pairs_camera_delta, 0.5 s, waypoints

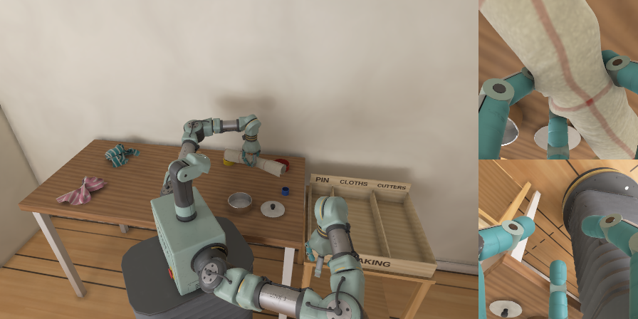R 263 342 990, 1 83 55, -99 7 -9, 49, tips 0 -32 146, 28 16 147, -28 16 146. L 64 22 1616, 2 83 55, 60 -45 66, 27, tips 0 45 146, 8 -7 146, -8 -5 146. Base. Camera 1880, -2 -83 -55

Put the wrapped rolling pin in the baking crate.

R: position x=+0 y=+0 z=+0 rotation rx=-0.1 ry=+0.7 rz=-0.2 thumb thumb_x=+0 thumb_y=+0 thumb_z=+0 index index_x=+0 index_y=+0 index_z=+0 middle middle_x=+0 middle_y=+0 middle_z=+0 | L: position x=+0 y=-1 z=-1 rotation rx=+0.1 ry=+0.0 rz=+0.0 grip=-1 thumb thumb_x=+0 thumb_y=-24 thumb_z=-6 index index_x=-27 index_y=+17 index_z=-21 middle middle_x=+28 middle_y=+16 middle_z=-22 | base forward=+6 left=+5 turn_left=-3.8
